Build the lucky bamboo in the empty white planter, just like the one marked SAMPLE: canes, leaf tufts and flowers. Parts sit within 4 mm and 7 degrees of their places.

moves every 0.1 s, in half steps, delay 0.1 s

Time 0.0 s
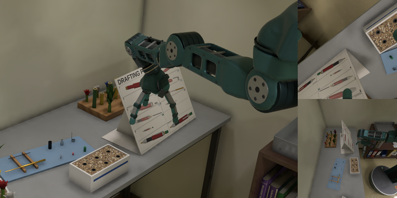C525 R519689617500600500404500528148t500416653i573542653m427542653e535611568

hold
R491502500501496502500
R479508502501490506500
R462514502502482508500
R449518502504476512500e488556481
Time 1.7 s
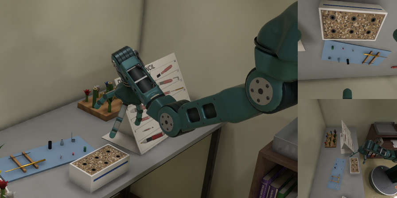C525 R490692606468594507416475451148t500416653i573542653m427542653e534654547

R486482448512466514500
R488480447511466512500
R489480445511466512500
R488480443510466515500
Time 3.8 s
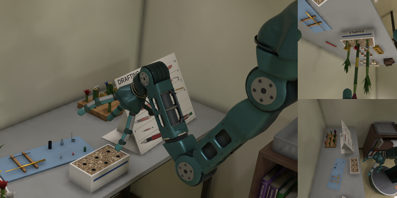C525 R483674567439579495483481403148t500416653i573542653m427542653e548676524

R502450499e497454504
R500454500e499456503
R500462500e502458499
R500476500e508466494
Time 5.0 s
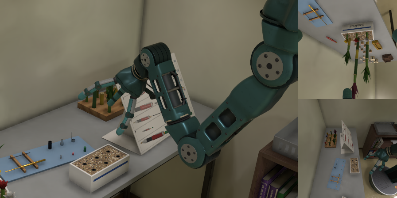C525 R483662567440580495484482403148t500417653i572541653m428541653e548662523

R482504482504492486500t500509500i491495500m509495500
R483502484504492486500t500507500i491495500m509495500
R484502486503492489500t500505500i491495500m509495500
R485502485503490489500t500505500i491495500m509495500
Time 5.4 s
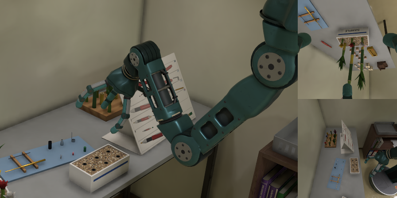C525 R479663563449586494488487402118t500431653i558534653m442534653e543660522

R484502483505490488500t500506500i491495500m509495500
R486502482504490486500t500508500i490495500m510494500
R486502482504490486500t500508500i490494500m510494500
R484502483503490489500t500508500i490494500m510494500
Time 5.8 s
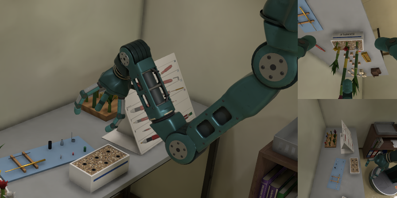C525 R476664560458590493495490401096t500439653i547527653m453527653e539658521

R484504483503490489500t500508500i490494500m510494500
R486504482503490489500t500508500i490494500m510494500
R486502482505490488500t500508500i489494500m511494500
R485502481505490488500t500511500i489494500m511494500
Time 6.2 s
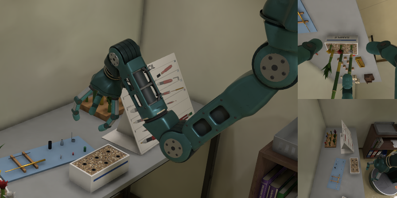C525 R474665556466594493501493400071t500449653i535520653m465520653e535656520

R485502481505490488500t500512500i495497500m505497500
R485502481503490489500t500512500i495497500m505497500
R485502481504490491500t500513500
R485504481503490489500t500507498i489494496m511494496
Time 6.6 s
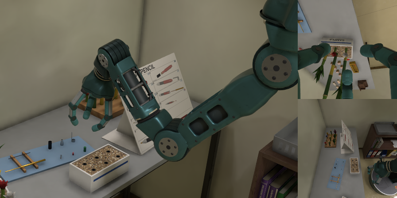C525 R471665552474596494508496400049t500463653i527516653m473515653e531654518

R485504481505490488500t500502500i499499500m501500500
R486502478505490488500t500503499i498499499m502499499
R486502478503490489500t500502500i504502501m496502501
R486502478503490489500t500502500
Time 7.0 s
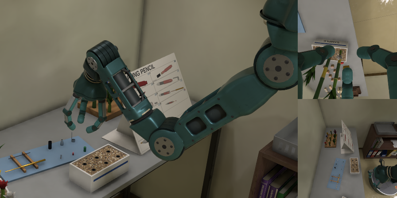C525 R468666549482598495514498401039t500469652i523513652m477513652e527652516

R486504478505490488500
R485502476506490490500
R486502478503490489500
R486504478503490489500
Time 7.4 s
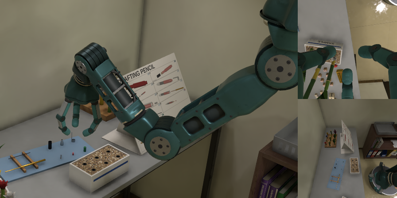C525 R465667544490599498521500402041t500471652i525514652m475514652e524650513

R487504480503490489500
R488502481504490491500
R492502484503492492500
R495500491
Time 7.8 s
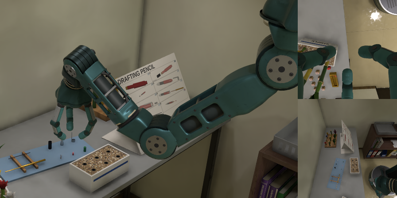C525 R463667539499600500529500404041t500471652i525514652m475514652e521648510

R499500498500498500500
hold
R501500502500500500500
hold
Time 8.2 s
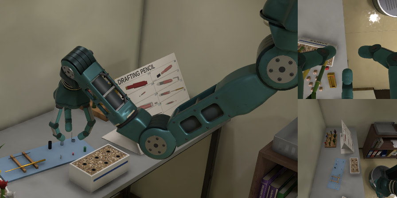C525 R462668539500600500531500405041t500471652i525514652m475514652e520648509

hold
hold
B500500495
B500500485
B500500472
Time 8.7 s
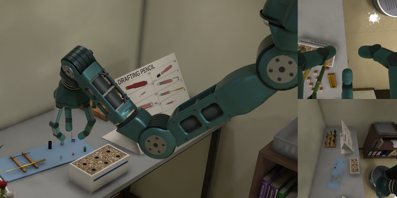C525 R463668540500600500530500405041t500471652i525514652m475514652e520648510

B500500462
R502500504 B500500452
B500500444
B500500436
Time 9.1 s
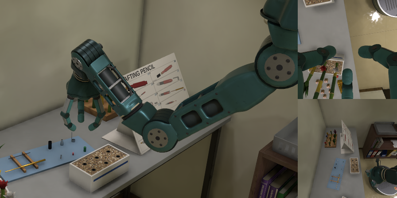C525 R470668556500600500518500402041t500471652i525514652m475514652e523648517

B500500430
R501500502 B500500424
B500500420
B500500418
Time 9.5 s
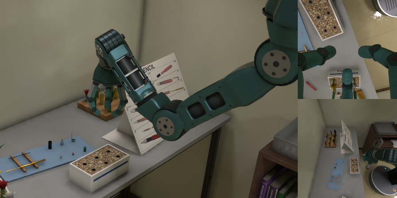C525 R486668581500600500497500400041t500471652i525514652m475514652e530648532

B500500418
B500500419
B500500422
B500500425
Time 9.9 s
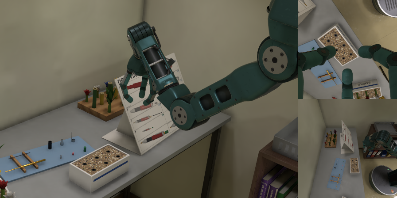C525 R511668605500600500474500403041t500471652i525514652m475514652e542648547

B500500431
B500500438
B500500447
B500500456
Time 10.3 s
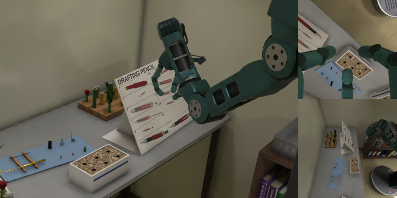C525 R535668620500600500455500410041t500471652i525514652m475514652e555648557

R496500497 B500500466
B500500477
B500500489
R497500499 B502500497
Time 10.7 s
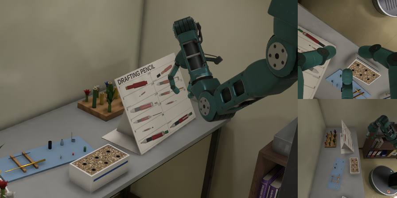C525 R547668625500600500447500415041t500471652i525514652m475514652e562648562

B508500500
B516500501
B525500501
B533500501
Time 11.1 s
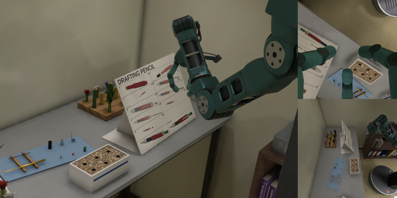C525 R546667627500600500447500415041t500471652i525514652m475514652e561648565

B541500500
B548500500
B554500500
B559500500
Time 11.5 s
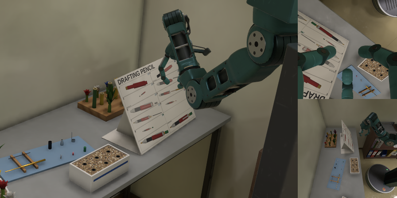C525 R538668645500600500447500415041t500471652i525514652m475514652e554648579

B564500500
B567500500
B571500500
B573500500
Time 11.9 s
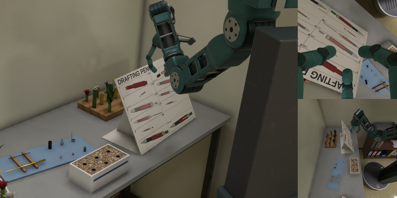C525 R526668670500600500447500415041t500471652i525514652m475514652e543648603

B574500500
B574500500
B573500500
B571500500
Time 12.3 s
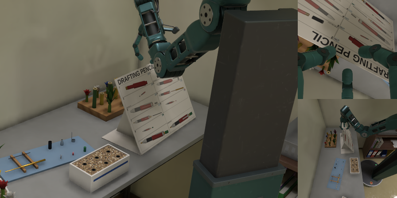C525 R513668698500600500447500415041t500471652i525514652m475514652e531648631

B567500500
B564500500
B559500500
B553500500
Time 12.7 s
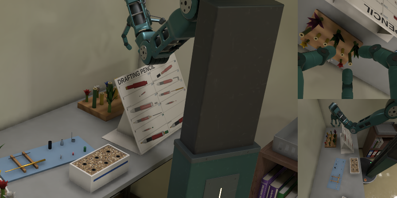C525 R502668724500600500447500415041t500471652i525514652m475514652e519648658

B547500500
B540500500
B533500500
B525500500
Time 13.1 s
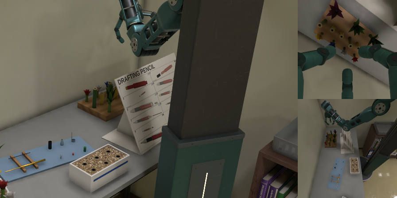C525 R495668740500600500447500415041t500471652i525514652m475514652e510648676

B516500500
B508500500
hold
hold
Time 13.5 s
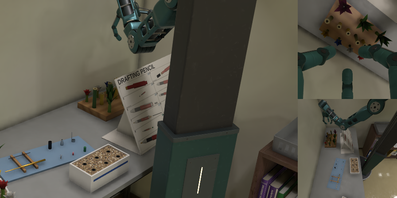C525 R491668747500600500447500415041t500471652i525514652m475514652e507648683

hold
hold
hold
R483512498500492500500
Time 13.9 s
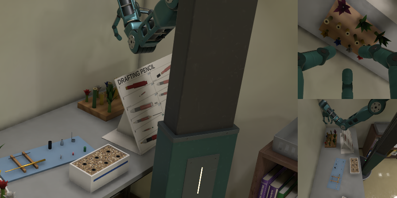C525 R492668746500600500447500415041t500471652i525514652m475514652e507648683

R465524489500484500500
R443538478500476500500
R428550475500470500500
R416560474500464500500
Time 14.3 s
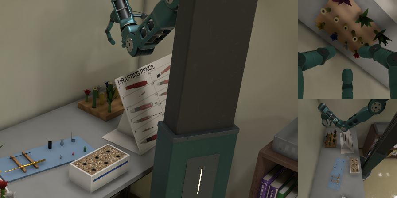C525 R483674744500600500459500409041t500471652i525514652m475514652e505650680

R414566473500462500500
R418572473500462500500
R422572476501462502500
R432570477501466502500
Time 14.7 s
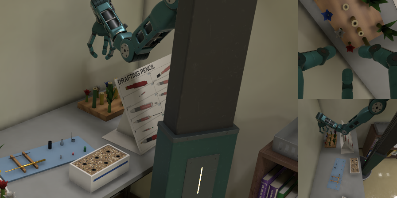C525 R465688738501600500485500401041t500471652i525514652m475514652e501653673

R442566481501470502500
R459552487501478502500
R477536494501486502500
R490516498
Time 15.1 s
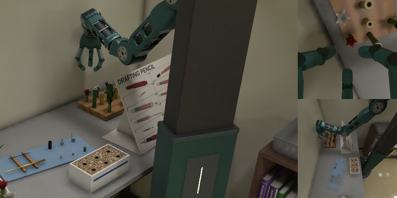C525 R455699735501600500503500400041t500471652i525514652m475514652e499654669

hold
hold
R502500499
hold
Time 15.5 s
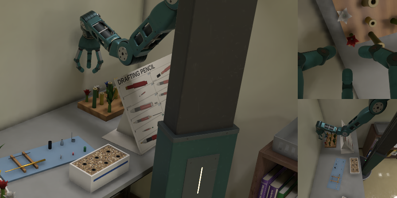C525 R454701735500600500506500400041t500471652i525514652m475514652e499654669

R502508495
R503518485
R503530480
R502538487498500501500
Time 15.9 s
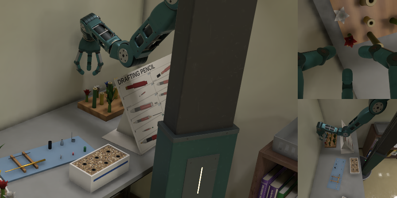C525 R454704733500600500506500400041t500471652i525514652m475514652e499655668

R502550495
R500560500
R500566500
R500564500
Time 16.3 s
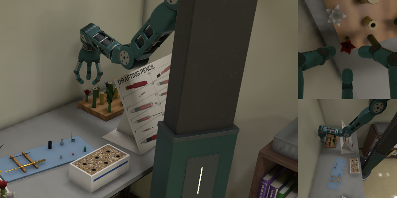C525 R454715732500600499506499400041t500471652i525514652m475514652e500656666

R500562500
R500560500
R500550500t500505500i496498500m504498500
R500536500t500511500i491495500m509495500
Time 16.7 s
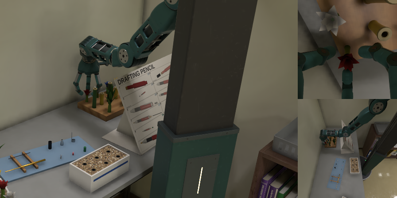C525 R454728732500600499506499400041t500471652i525514652m475514652e499655667

R500518500t500509500i493496500m507496500
Rt500503499i496497499m504497499
Rt500501500i499500500m501500500
Rt500504500i497498500m503498500
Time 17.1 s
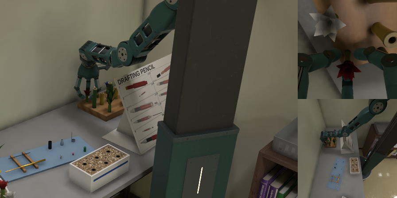C525 R454732732500600499506499400024t500480652i518510652m482510652e499654668

Rt500503501
Rt500504500i497498500m503498500
Rt500505500i496498500m504498500
Rt500505500
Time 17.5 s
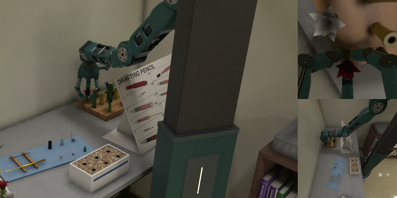C525 R454732732500600499506499400017t500484652i515509652m485509652e499655668

Rt500505500i496498500m504498500
Rt500505500i496498500m504498500
Rt500505500i496498500m504498500
Rt500499500i496498500m499500500
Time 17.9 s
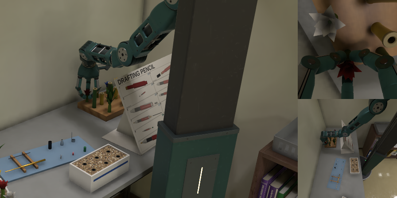C525 R454732732500600499506499400008t500489653i511506652m488507653e499655668

Rt500503498i497498498m504498498
R500502500t500506496i493496495m508495495
Rt500508496m509495495
hold
Rt500506497
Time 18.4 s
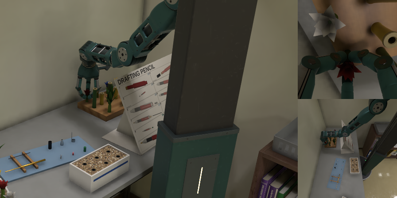C525 R454732732500600499506499400006t500490652i510506652m489506652e499654668

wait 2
R500492500
R500482500
R500472500
R499466498499500498500
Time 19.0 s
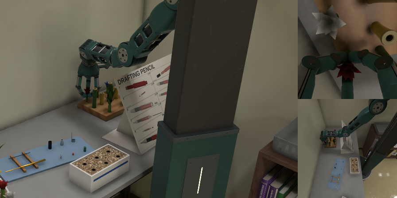C525 R454730732500600499506499400005t500490652i509505651m489506652e499655668

R496458488495496496500
R493454474492492493500
R489452449491484491500
R483452425489478492500
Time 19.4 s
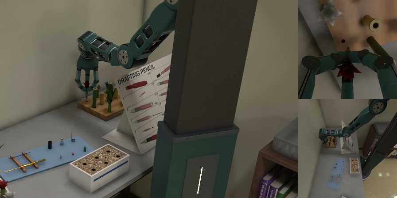C525 R453721728503600496510496401005t500490652i509505651m489506652e499656666

R485458406492476493500t500507497i493496496m509494495
R489466397495474496500i492495495m510494494
R496480394497474499500t500508496i491495495m510493494
R502488393498476501500m510493494
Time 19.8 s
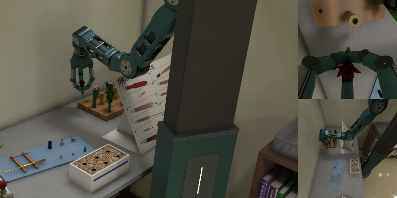C525 R450712708508599493527491404004t500491652i509505651m490506652e502661657

R509496393499478503500
R514500393502480504500m510493494
R520502392502482504500
R525502392502484504500
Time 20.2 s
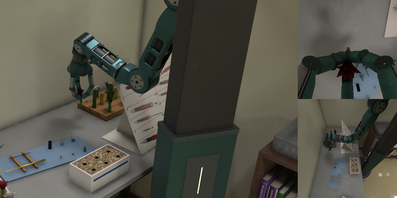C525 R452712686507600496542493410004t500491652i509505651m490506652e511668643

R528504395503486505500
R532506397501486506500
R535504398500486504500
R536504397499488503500
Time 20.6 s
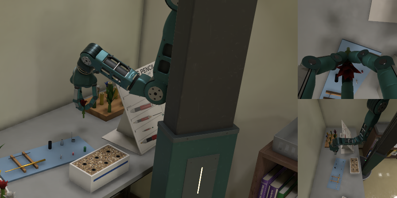C525 R458712664503600499552497415004t500491652i509505651m490506652e525672633

R537502399501488502500
R540502400499490503500
R541500402499490503500
R544498402499490503500
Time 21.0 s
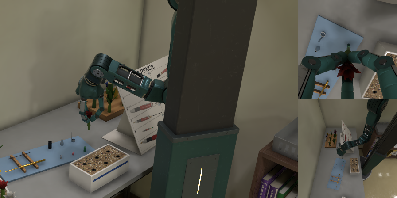C525 R466713642501600500559499419004t500491652i509505651m490506652e538673630

R545498402499490503500
R545498402498492501500
R545496402497492499500
R544494402497492499500
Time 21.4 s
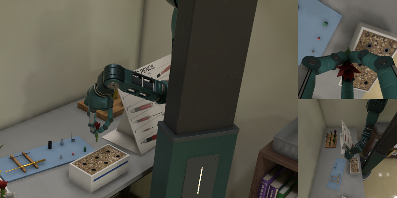C525 R475712621499600501564501423004t500491652i509505651m490506652e545672634

R541494411497492499500
R536496422
R527498443498496496500
R516500462
